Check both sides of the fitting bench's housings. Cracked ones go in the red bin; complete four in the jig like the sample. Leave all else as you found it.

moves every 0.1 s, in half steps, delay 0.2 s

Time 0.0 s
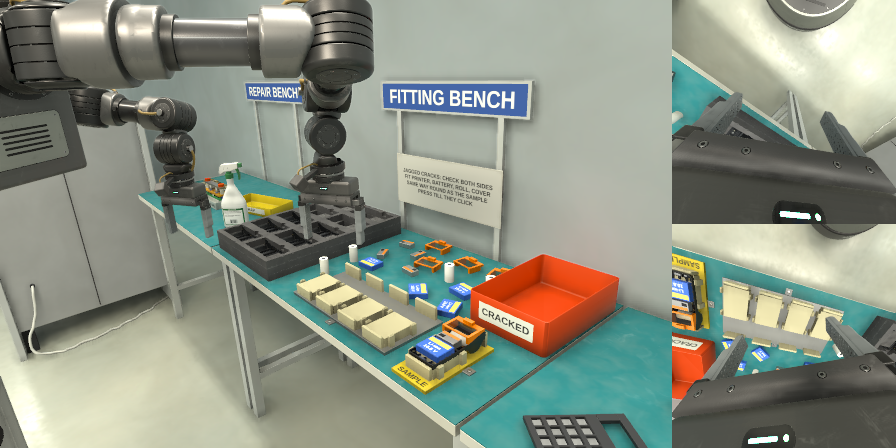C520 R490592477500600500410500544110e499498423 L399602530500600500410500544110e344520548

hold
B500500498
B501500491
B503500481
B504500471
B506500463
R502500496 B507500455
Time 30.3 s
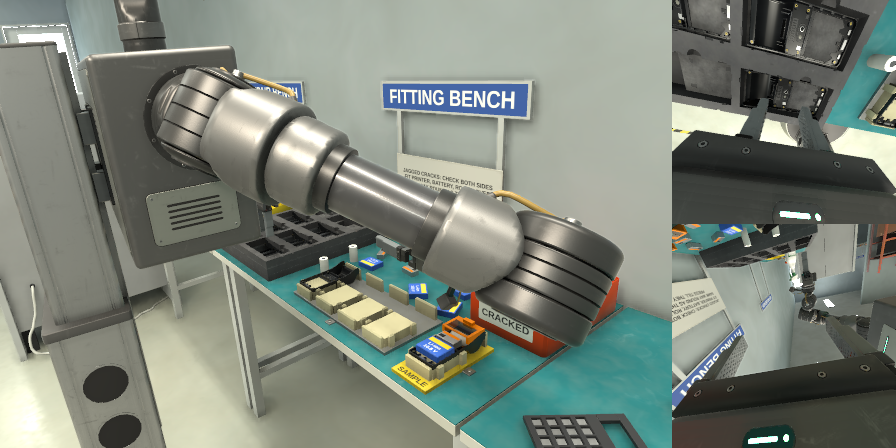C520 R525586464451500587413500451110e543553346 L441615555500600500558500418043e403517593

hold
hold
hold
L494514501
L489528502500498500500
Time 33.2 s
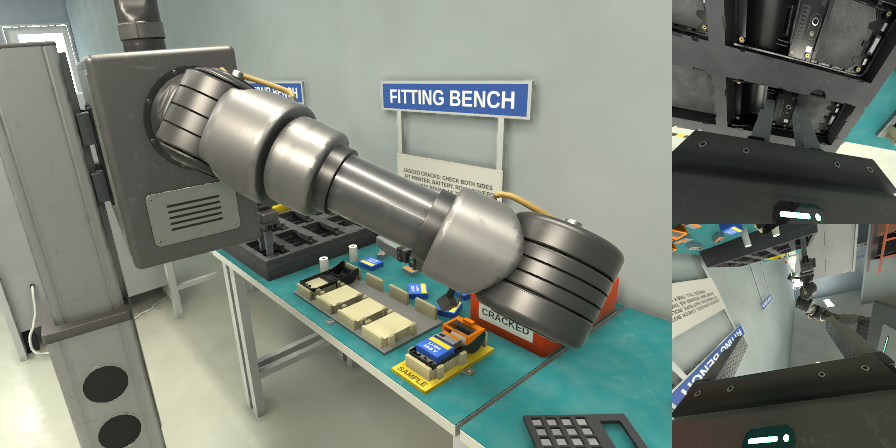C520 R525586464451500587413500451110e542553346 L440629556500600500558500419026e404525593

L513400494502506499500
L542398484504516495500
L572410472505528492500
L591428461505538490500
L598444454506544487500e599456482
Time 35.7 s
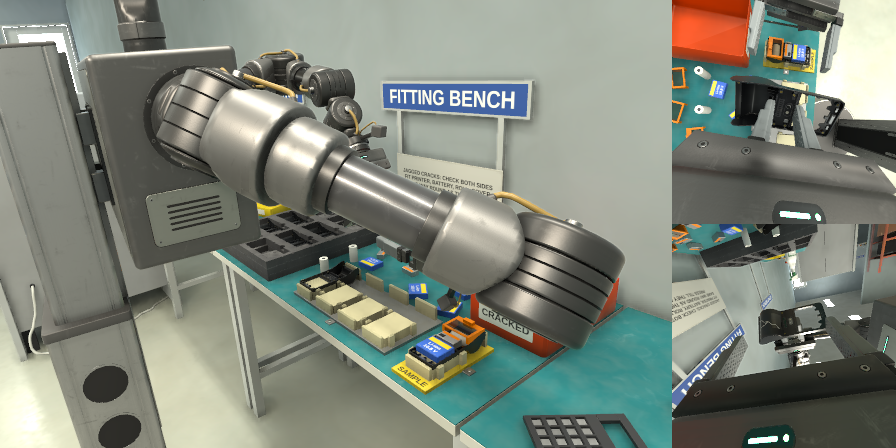C520 R525586464451500587413500451110e542553346 L515581480528582451413501451026e466511567

hold
hold
L511510510505496501500
L529526520515490505500
L552546536527482509500
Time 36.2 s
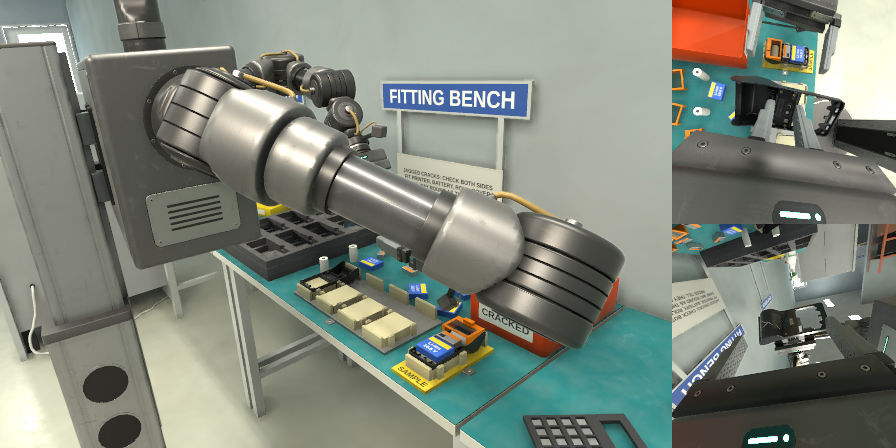C520 R525586464451500587413500451110e542553346 L516581480528583452413501451026e466512566

L570564549538474512500
L579574557543468516500
L584576561544466518500
L582574562543466521500
L574568556539468521500
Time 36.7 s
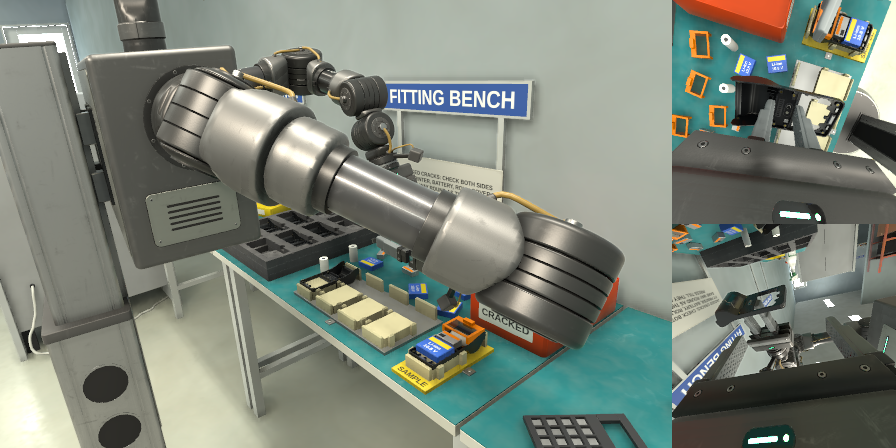C520 R525586464451500587413500451110e542553346 L534598493523596486426508433026e481511547

L554550542530474515500
L536532527520482509500
L519516516510490505500
L508506509
L502502503503498501500
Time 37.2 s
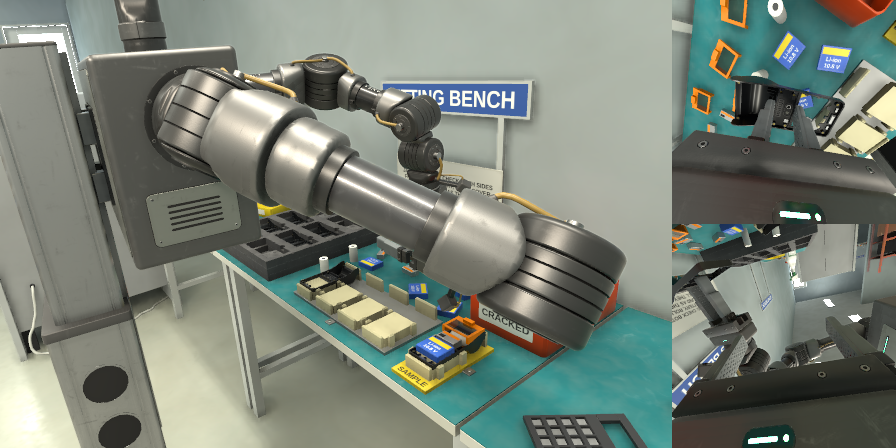C520 R525586463451500587413500451110e542553346 L547609502511599512439516423026e492517523

hold
hold
hold
B501500499
B506500490
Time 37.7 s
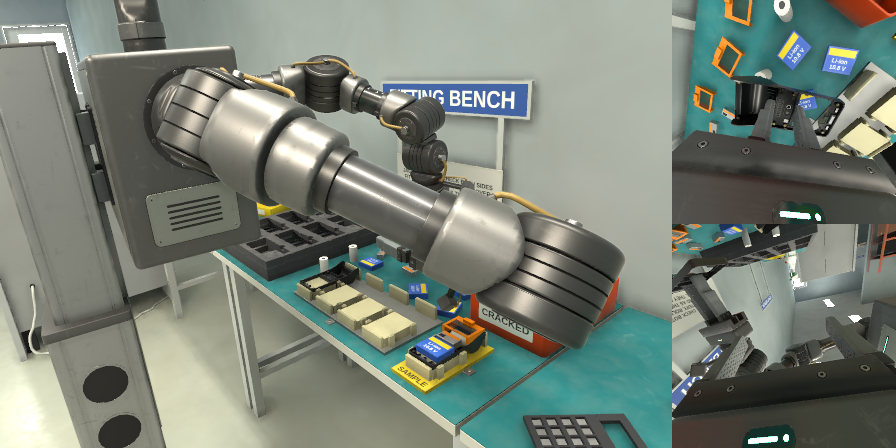C520 R525586464451500587413500451110e542553346 L547610503510599513439517422026e492517522

B515500474
R503502498 L503502498 B526499455
B533498442
L504504495501502502500 B537498435
L501500497 B537498437
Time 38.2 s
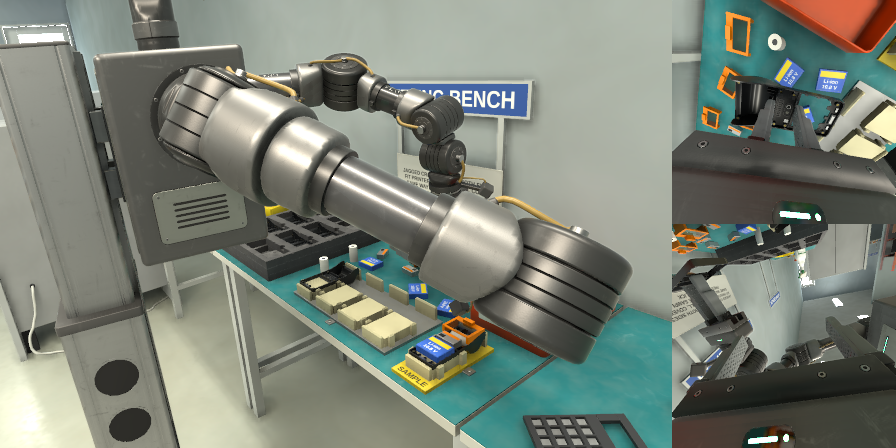C520 R537586455462500592408500462110e540553336 L563610491512599512431517430026e511517517

L497496499 B534498442
B526499454
B516499474
L497498502
R494496506 L494496506
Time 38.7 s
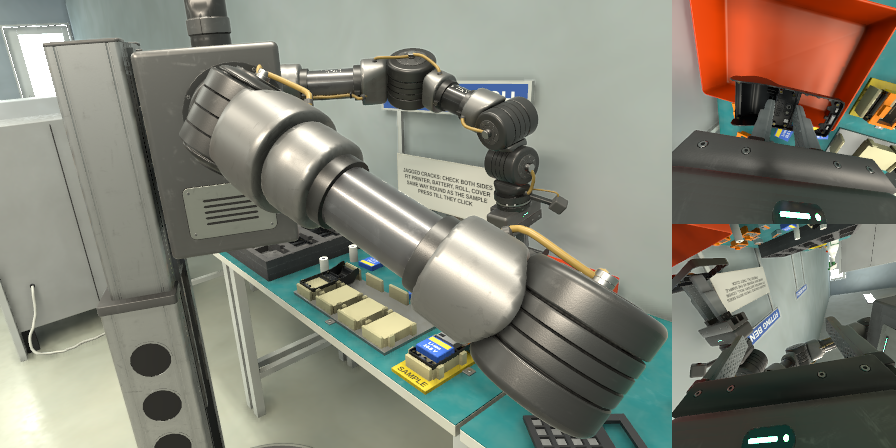C520 R553586438479500598402500479110e534553321 L586610469513599510419517444026e538517504

hold
hold
hold
hold
hold
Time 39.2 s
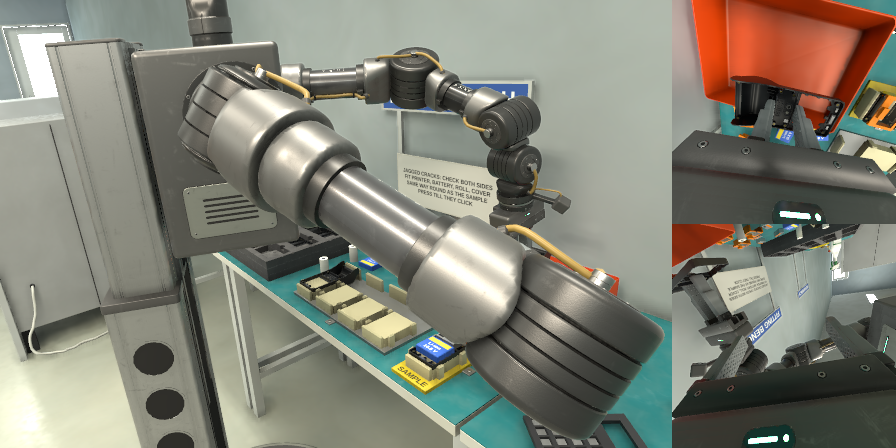C520 R553586439479500598402500479110e535553321 L585610470514599510419517444026e538517505

hold
L499520498
L501546497
L501582497498500501500
L499602498
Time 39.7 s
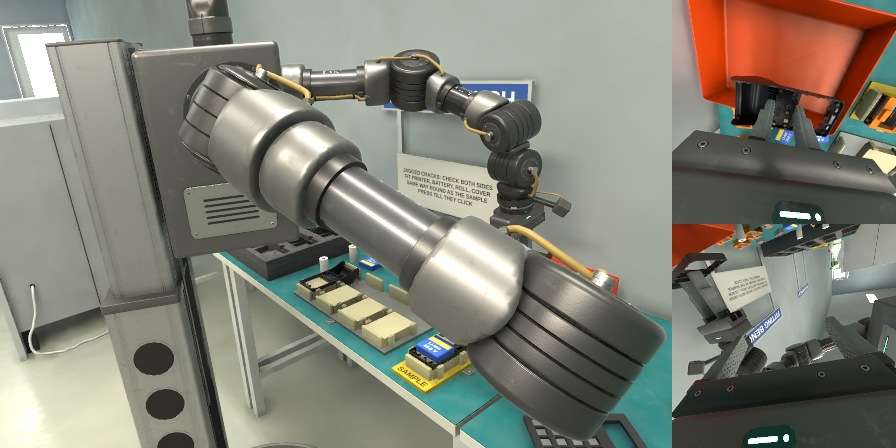C520 R553586439479500598402500479110e535553322 L585614470514599510419517444026e538520504

L497592499
L500564500
L500534500
L500516500
hold
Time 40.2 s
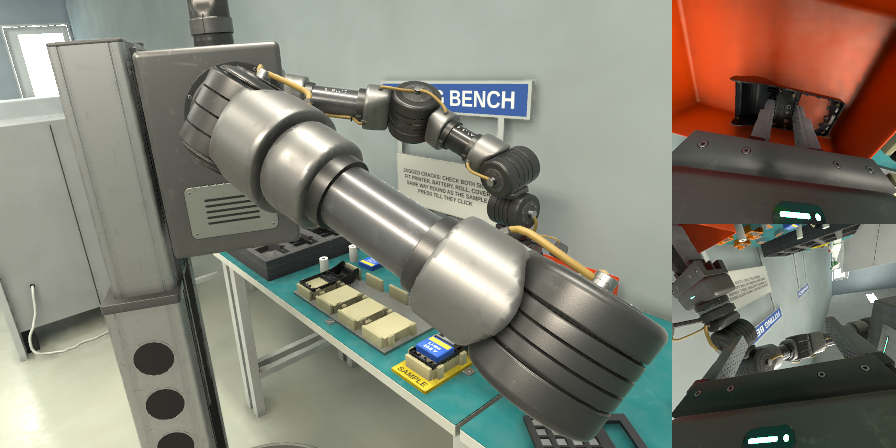C520 R553586439479500598402500479110e535553322 L585634470513599509419516444026e536535499

hold
hold
L498498501500500500514
hold
L500500500
hold
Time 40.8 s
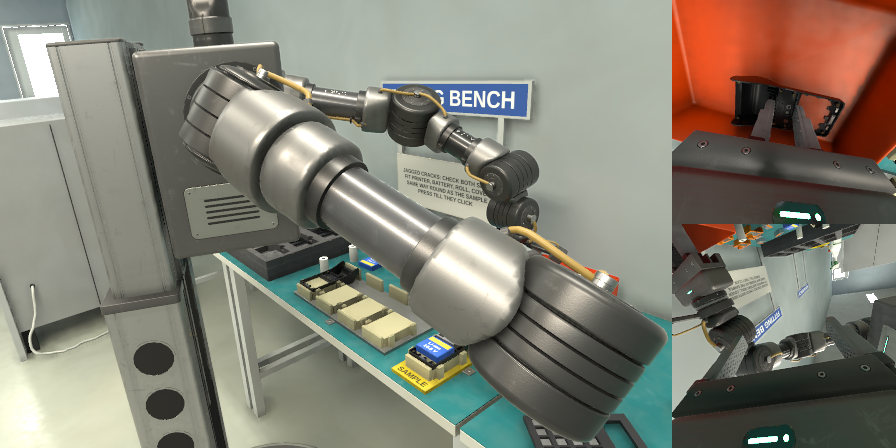C520 R553586439479500598402500479110e535553321 L585634470513599509419516444033e536535499

hold
hold
L500490500
L500472500
L498442504500498500500
L493410511500496500500
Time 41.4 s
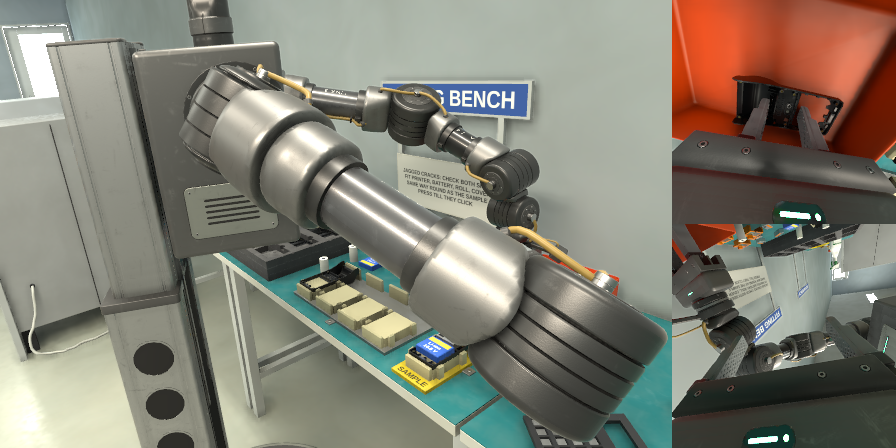C520 R553586439479500598402500479110e535553322 L585632469513599509419516444040e537533499

L480406536498486501500
L459430572498472504500
L444454600496462505503
L438470610496460505500e485466624
Re500500500 L435480612496458505500e476464618
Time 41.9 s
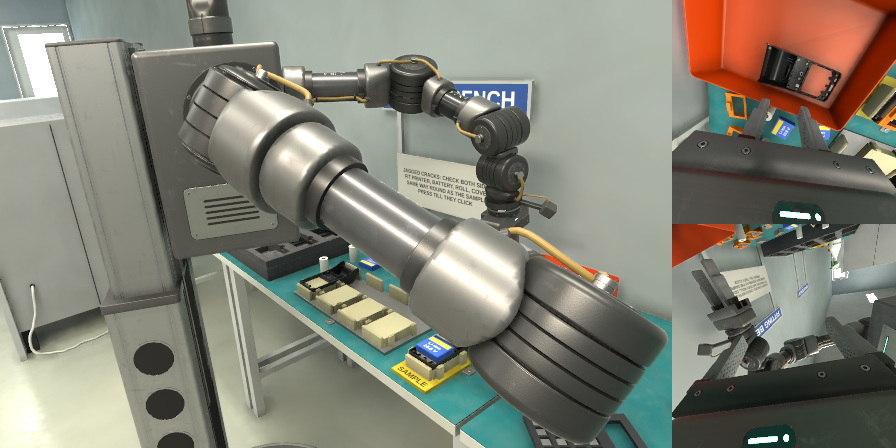C520 R553586439479500598402500479110e535553321 L578613482511599509430514430042e538519520

L432486612496458505500e467476614
L432490612496456505500e458490619
L436492610496456505500e450494617
L435496612495456503500e441496614
L434500611495458503500
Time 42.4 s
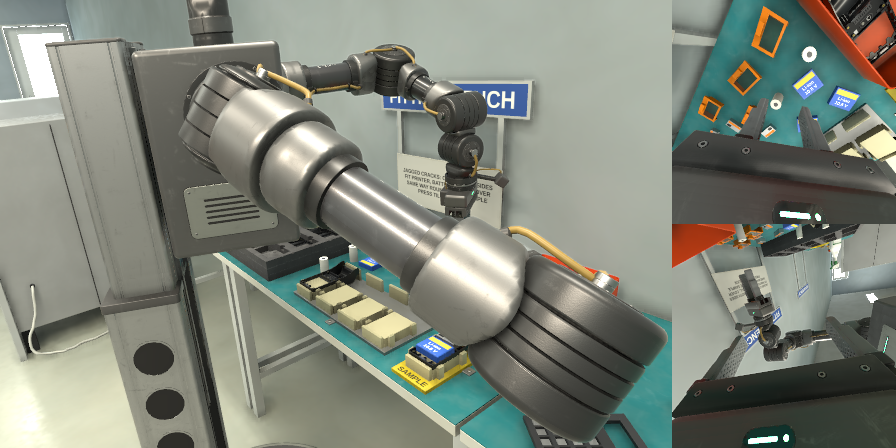C520 R553586439479500598402500479110e535553322 L561608511505600508461509408043e528513551

L437496609495458503500
L436502607495458503500
L438504606494458501500
L439506608496458500500
L439512608496460500500e403506576
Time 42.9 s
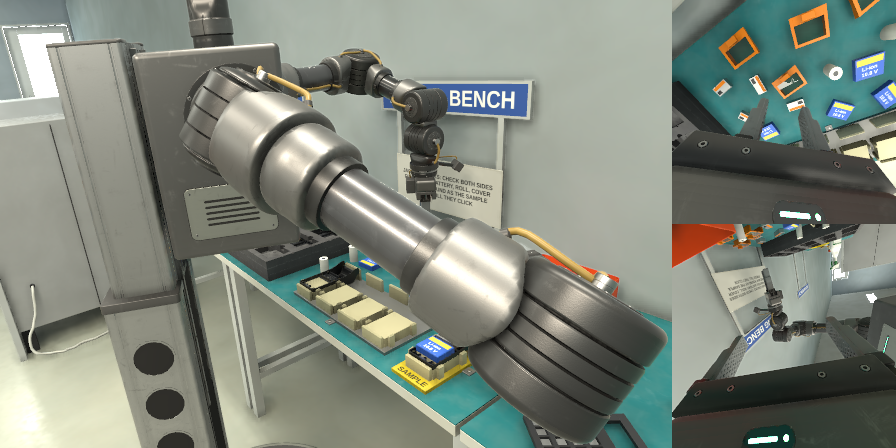C520 R553586439479500598402500479110e535553321 L545609540500600504498504400043e508515579

L440518602496462500500e406504565
L451520584497466499500
L467520558497476499500
L482518532498488501500
L492512514
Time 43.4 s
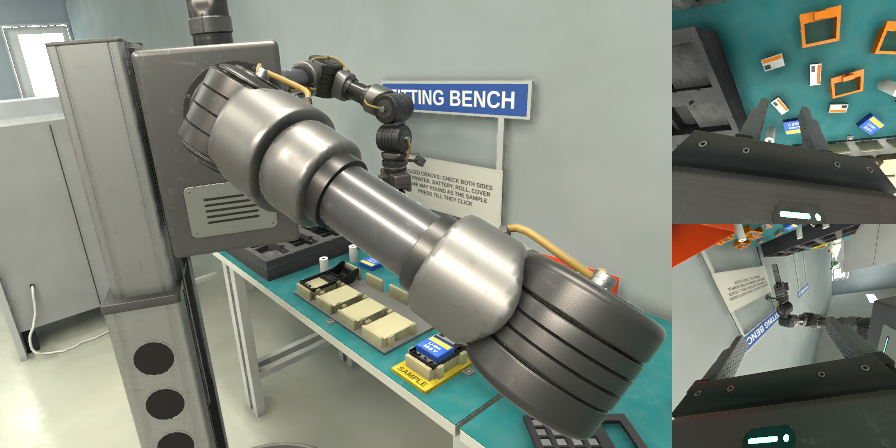C520 R553586439479500598402500479110e535553322 L531613564500600500530500404043e486517594

L499506503
L500502500
hold
hold
B498500504
B492500517
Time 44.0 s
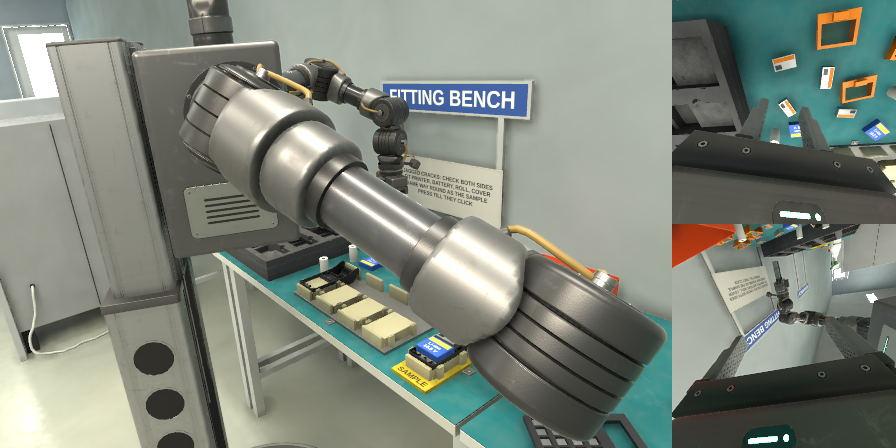C520 R553586439479500598402500479110e535553322 L530615566500600500531500405043e485518594

B485500535
R495496503 L493500504 B478499548
R493496504 B474499554
L496498500 B472499557
B474499554
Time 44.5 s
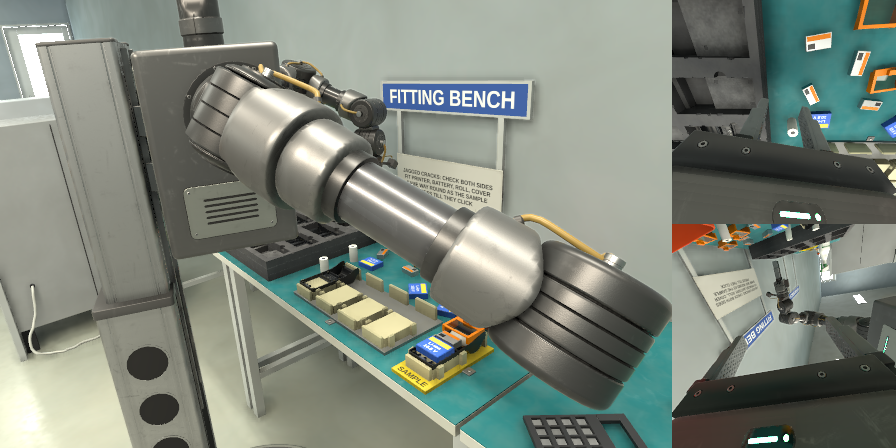C520 R546586452467500594406500467110e543553335 L507615574500600500543500410043e453518597

B478500546
B485500531
L504502500 B493500515
L506502499
R506502499
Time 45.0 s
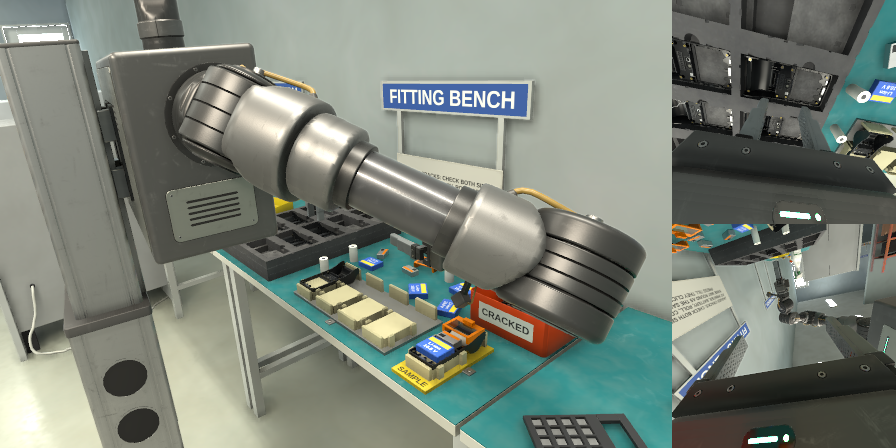C520 R531586466452500588412500452110e548553348 L472615580500600500557499418043e421518594

hold
R497498499
hold
hold
hold
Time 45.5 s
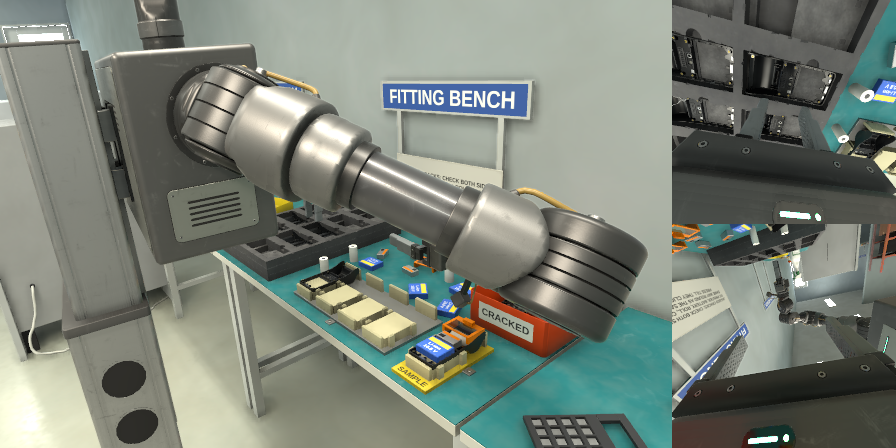C520 R531586466452500588412500452110e548553348 L473615580500600500557500418043e421518594

hold
hold
L508508505
L516516511
L521520515
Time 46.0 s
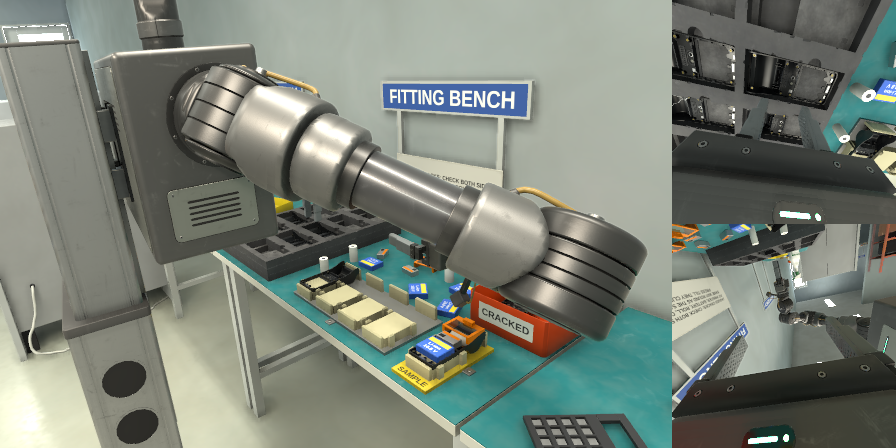C520 R531586466451500587413500451110e549553348 L473615580500600500558500418043e422518594

L520518514
L514512508502498499500
L508506505
L504502502
hold
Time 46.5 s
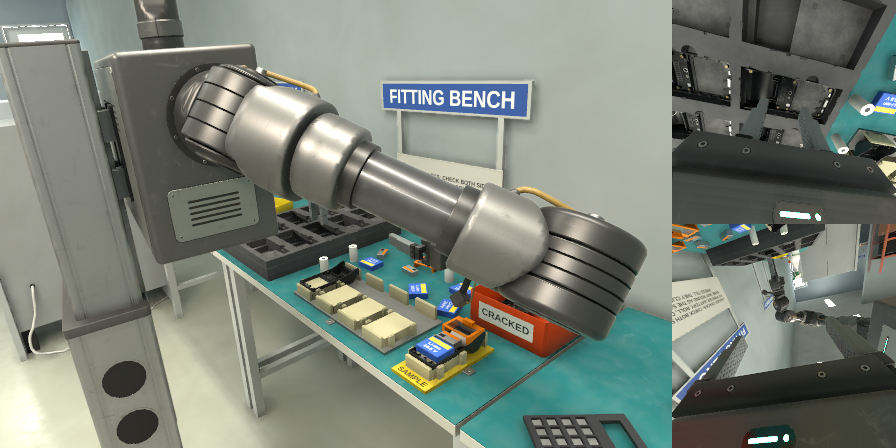C520 R531586466451500587413500451110e549553348 L477619583500600500558500419043e426520593

hold
hold
L501516502
L503532501
L503542501
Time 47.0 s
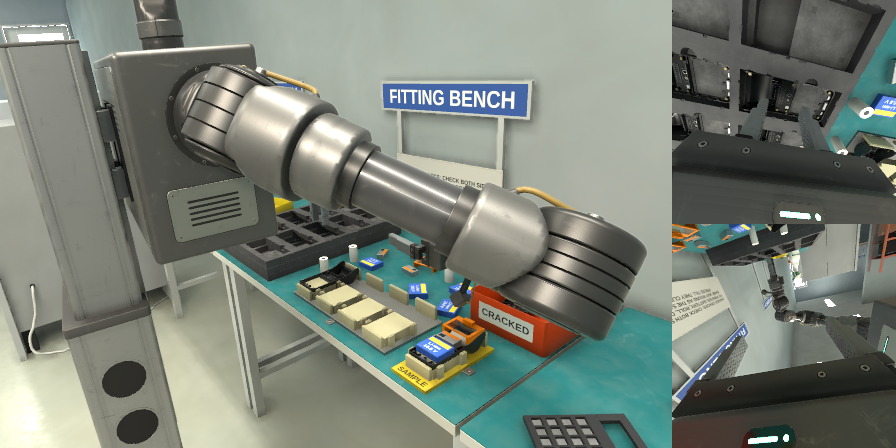C520 R531586466451500587413500451110e549553348 L478621583500600500558500419043e426521593

L503540501
L502528499
L499514498500500500476
L500506500
hold
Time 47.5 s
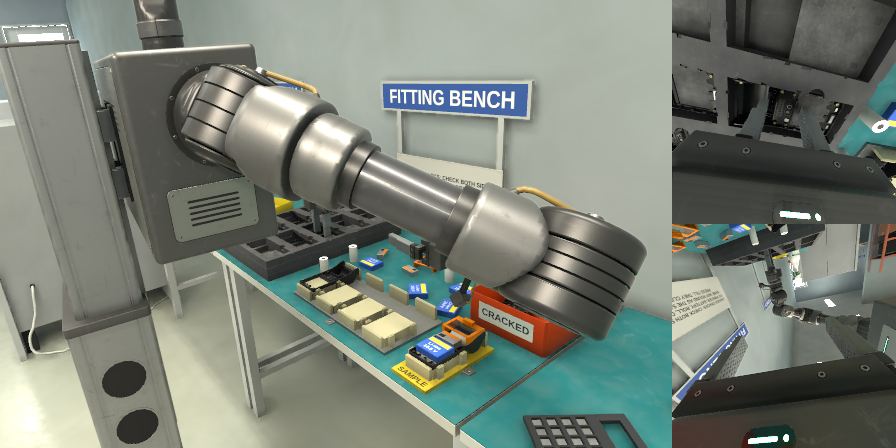C520 R531586466451500587413500451110e549553348 L478629583500600500558500419043e428526592

L500502500
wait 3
L500500500499500498490
hold
hold
L500484500
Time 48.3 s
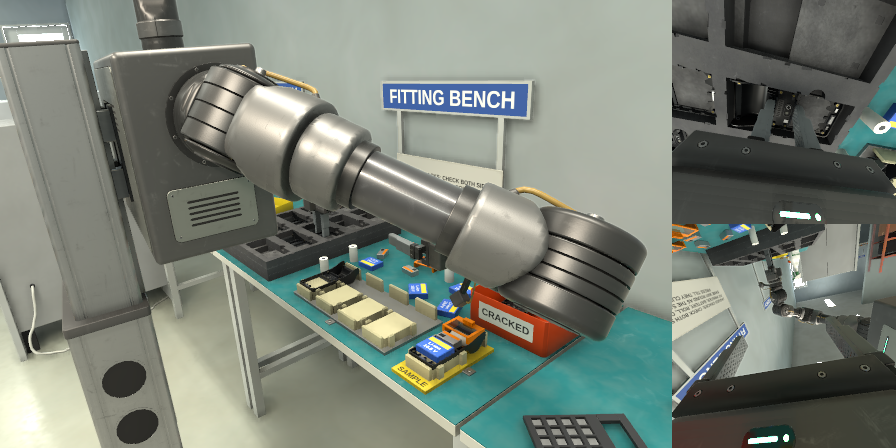C520 R531586466451500587413500451110e549553348 L478629583500600500558500419027e428526592

L500460500
L501424497500502500500
L505400490500506500500e489440505
L519394465504518495500
L530406437506530491500
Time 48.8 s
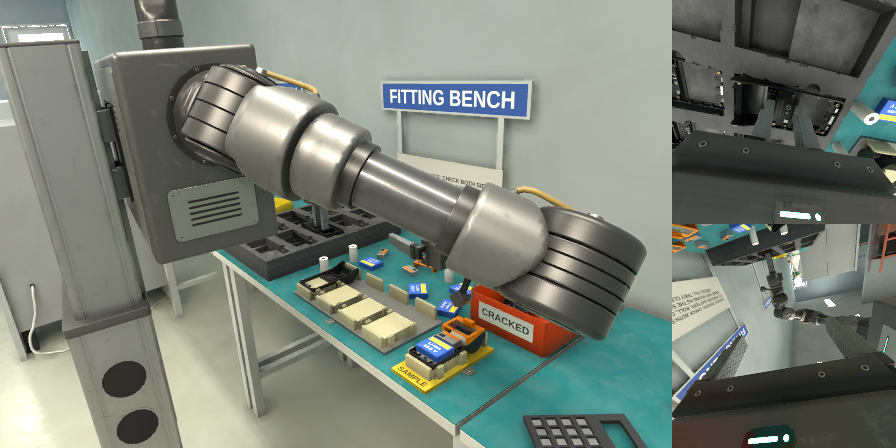C520 R531586466451500587413500451110e549553348 L479619583501600500557499418026e425518594

L539426418507540489500
L544442407506546487500
L545454402505550485500
L547462401501550483500e548476482
L548466398500550481500
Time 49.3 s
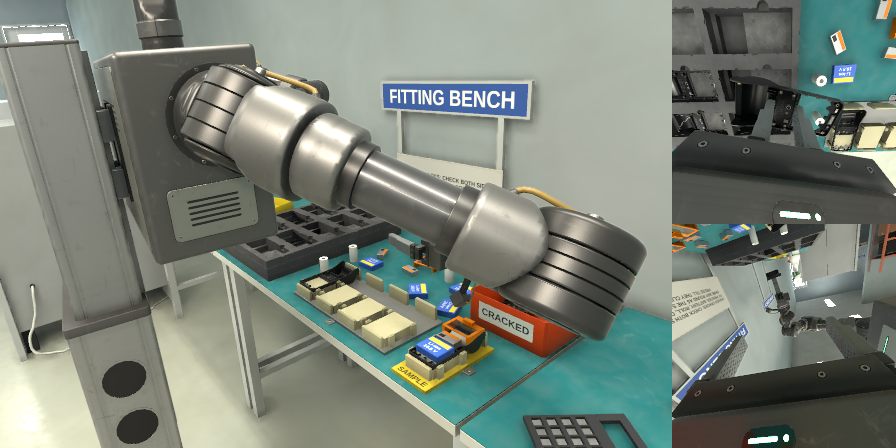C520 R531586466451500587413500451110e549553348 L487598564511599504528500404026e433509591

L545470397500550481500
L545474397498550482500
L546476395497550483500
L547476394494550483500
L546478392492550484500e553500472
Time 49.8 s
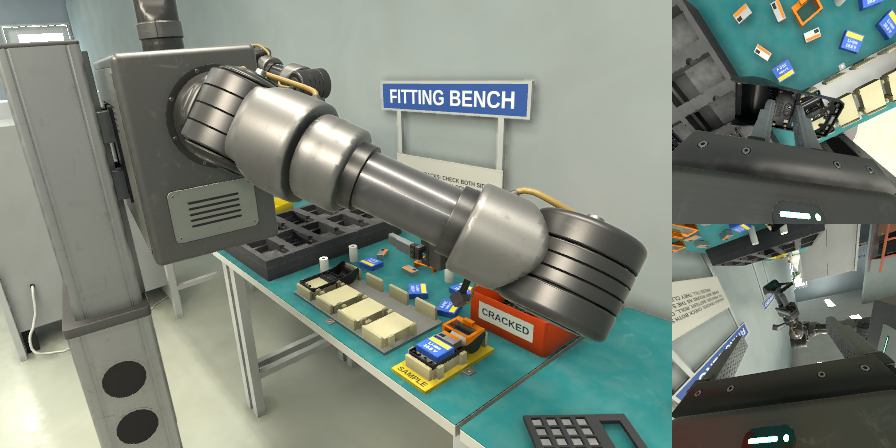C520 R531586466451500587413500451110e549553348 L500590537527596495483500402026e447506586

L545480393492550484500e550504474
L544482391490550483500e549514473
L542484392488550484500e546520472
L544484391486552485500e548524468
L541486395485550488500e547522466
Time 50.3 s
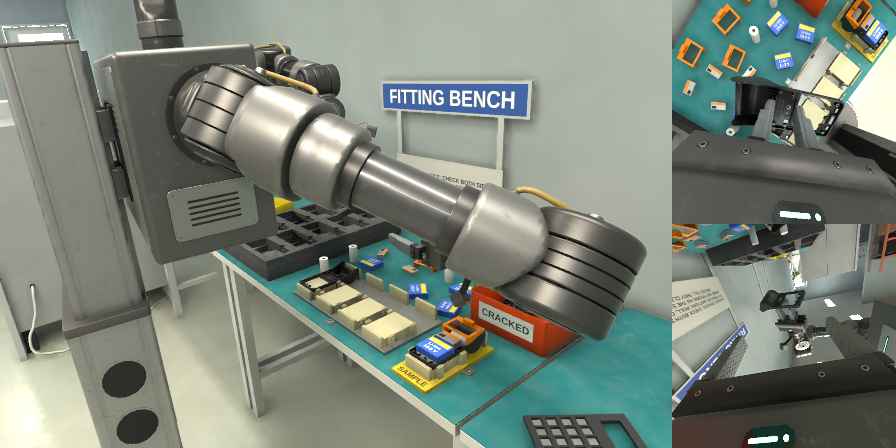C520 R531586466451500587413500451110e548553348 L511584508534590474440500420026e461508578

L538486402487546489500
L526492428490532492500
L516494453492522495500
L507496477496512498500
L504498491497506499500
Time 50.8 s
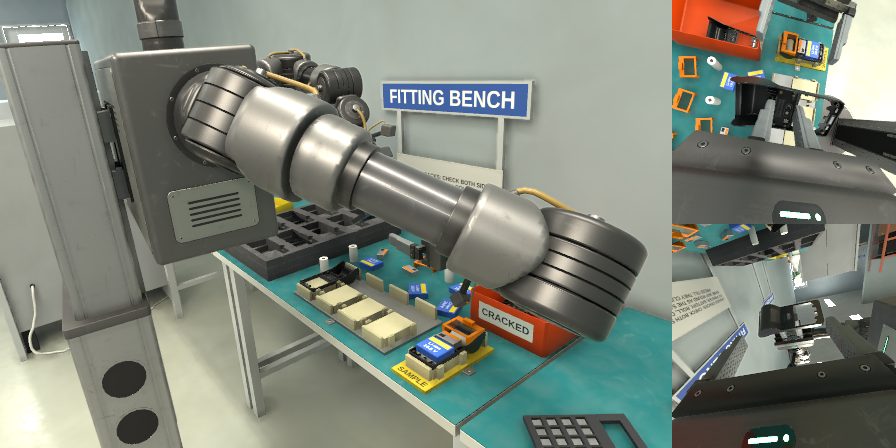C520 R531586466451500587413500451110e549553348 L521581484528584453414500448026e471512570

L501500497
hold
hold
hold
R505500490 L495506499507498503500
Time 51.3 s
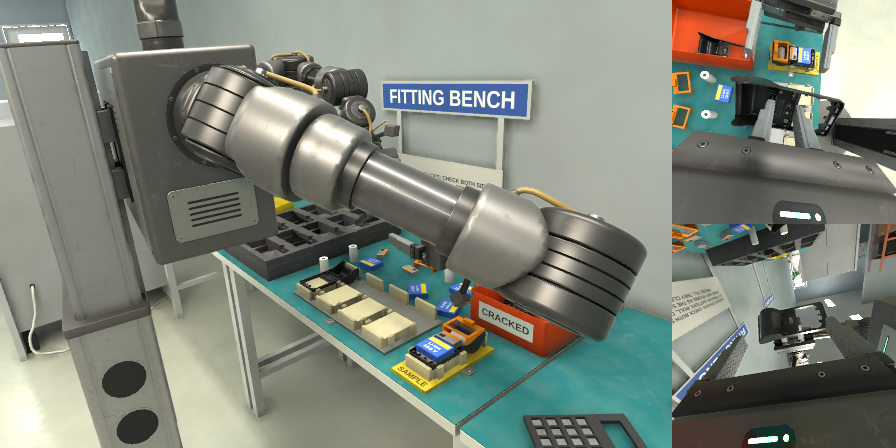C520 R531586466451500587413500451110e549553348 L521581482527582450412499452026e472513569

R513500476 L489516497517496508500
R525500457 L479536492532492518500
R531500443 L470556490541490524500
R526500451 L468576489544490527500
R517500466 L470592493543490528500
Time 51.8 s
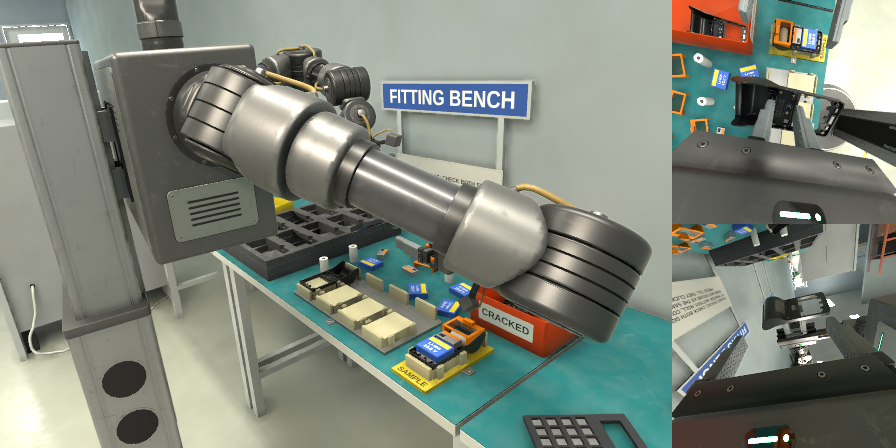C520 R536586458452500587413500452110e547550342 L517588481518593468415499448026e482508557

R510500482 L472606496536492525500
R506500491 L477612497528494518500
L485610498518496510500
L492602498510498505500e515566456
L495576499
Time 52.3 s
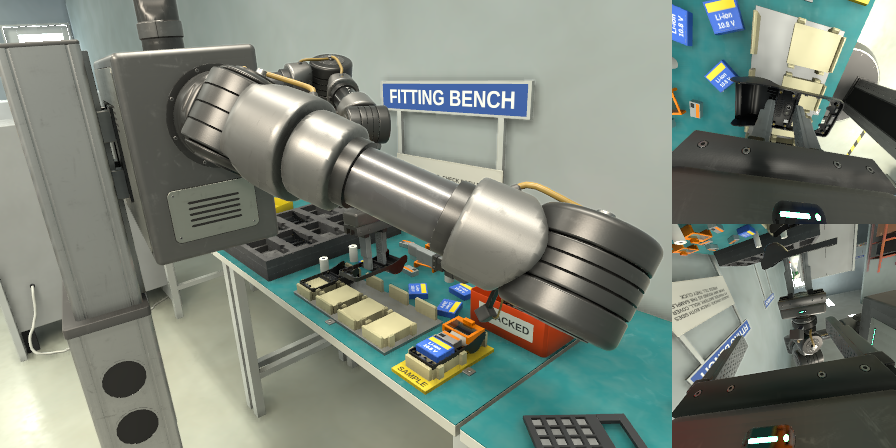C520 R539586453451500587413500451110e546549339 L511616479501600498419499442026e495520534

L497548499
L499526503
L500514500500500500500
hold
hold
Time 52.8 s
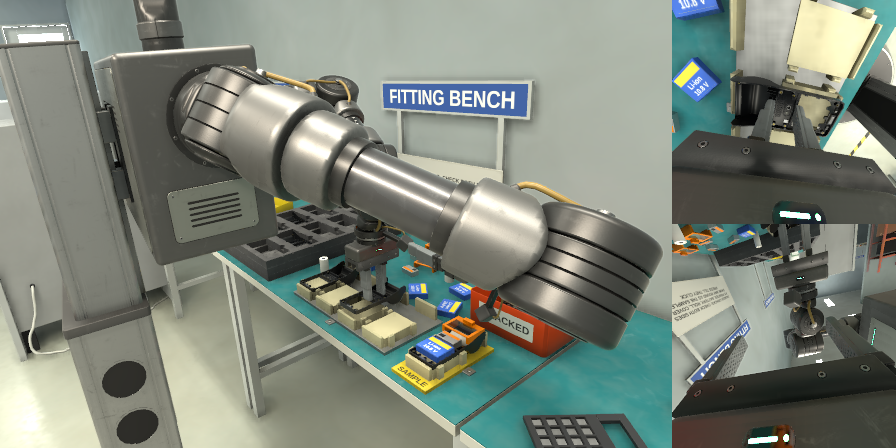C520 R539586453451500587413500451110e546549339 L510629479500600500419500442026e496529530

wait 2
L500502500
L500504500
L500508500
L500510500
L500510500
